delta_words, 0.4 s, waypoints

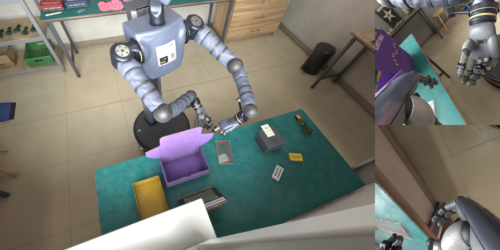R 206 994 643, 73 0 -69, 0 100 1, 29, tips 15 25 124, 24 69 125, 6 69 125, -10 40 66, -22 39 60. L 265 955 581, -2 100 -1, 98 2 22, 96, tips 15 10 124, 23 -104 125, 6 -104 125, -10 -40 66, -21 -39 60. Base. Camera 1784, 5 84 54, 100 -6 0

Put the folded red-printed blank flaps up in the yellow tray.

R left 29 away 27t500500499i500501500m500500500r500500500l500500499 L right 6 down 9 near 45 tipnear 5 ccw 4 tipright 1t500503499i500498499m500498500r500500500l500500500 B500500500
